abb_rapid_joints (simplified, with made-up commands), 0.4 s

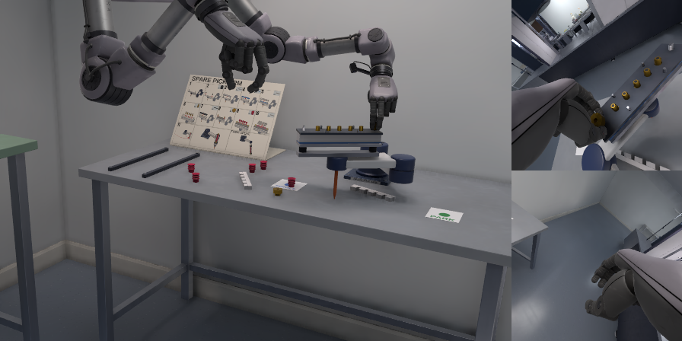R joints 13 16 128 15 -102 11, 480 -320 408, 1 0 -100, 100 -1 1, 32, tips 15 23 124, 23 71 125, 5 71 125, -11 40 66, -27 37 59. L joints 32 17 68 50 -90 -72, 574 317 233, 1 1 -100, -36 93 0, 20, tips 14 -29 124, 22 -63 125, 5 -65 124, -12 -42 57, -28 -39 51. Torso joints 634. Base. Camera 1004 -1310 564, -43 86 -28, 89 45 3
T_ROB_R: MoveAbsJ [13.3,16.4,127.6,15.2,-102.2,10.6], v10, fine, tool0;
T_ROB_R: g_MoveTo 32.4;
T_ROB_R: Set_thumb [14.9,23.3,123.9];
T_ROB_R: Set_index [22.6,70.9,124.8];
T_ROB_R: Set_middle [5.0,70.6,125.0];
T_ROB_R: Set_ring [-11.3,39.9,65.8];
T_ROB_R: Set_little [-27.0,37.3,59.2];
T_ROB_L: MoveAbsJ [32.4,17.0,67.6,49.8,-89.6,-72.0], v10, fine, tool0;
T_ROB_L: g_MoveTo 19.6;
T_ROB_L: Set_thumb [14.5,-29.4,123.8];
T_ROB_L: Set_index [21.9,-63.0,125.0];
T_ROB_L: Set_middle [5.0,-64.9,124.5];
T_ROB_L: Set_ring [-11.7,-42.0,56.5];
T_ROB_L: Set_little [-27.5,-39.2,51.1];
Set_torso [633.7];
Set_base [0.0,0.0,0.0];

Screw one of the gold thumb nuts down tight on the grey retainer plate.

T_ROB_R: MoveAbsJ [13.3,16.5,127.6,15.4,-102.3,10.7], v10, fine, tool0;
T_ROB_R: g_MoveTo 32.5;
T_ROB_R: Set_thumb [14.9,22.8,123.9];
T_ROB_R: Set_index [22.8,70.1,124.8];
T_ROB_R: Set_middle [5.0,70.8,125.0];
T_ROB_R: Set_ring [-11.5,40.5,65.2];
T_ROB_R: Set_little [-27.1,37.5,59.1];
T_ROB_L: MoveAbsJ [40.1,16.0,55.0,49.8,-96.7,-89.0], v150, fine, tool0;
T_ROB_L: g_MoveTo 4.6;
T_ROB_L: Set_thumb [16.1,-47.9,117.8];
T_ROB_L: Set_index [21.1,-53.6,122.3];
T_ROB_L: Set_middle [5.0,-56.0,121.6];
T_ROB_L: Set_ring [-11.5,-41.3,57.1];
T_ROB_L: Set_little [-27.3,-39.2,51.0];
Set_base [-0.1,0.0,0.0];
